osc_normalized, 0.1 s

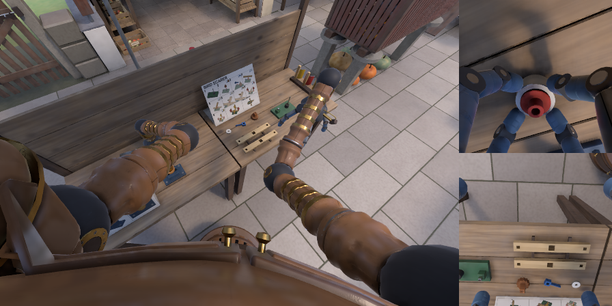R 718 -268 331, 0 0 -100, 0 100 0, 195, tips 0 -110 179, 109 0 179, 0 109 179, -109 0 179. L 601 546 31, 0 -1 -100, 92 -40 0, 45, tips 0 32 179, 34 0 179, 0 -32 179, -33 0 179. Base. Camera 104 12 1057, 48 8 -87, 16 -99 0

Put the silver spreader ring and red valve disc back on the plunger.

[0.000, 0.000, 0.000, 0.000, 0.000, 0.000, -1.00, 0.000, 0.000, 0.000, 0.000, 0.000, 0.000, 0.000, 0.000, 0.000, 0.000, 0.000, 0.000, 0.000, 0.000, 0.000, 0.000, 0.000, 0.000, 0.60, 0.000, 0.019, -0.004, -0.020, 0.000, 0.001, 0.000, 0.000, 0.000, 0.000, 0.000, 0.000, 0.000, 0.000, 0.000]
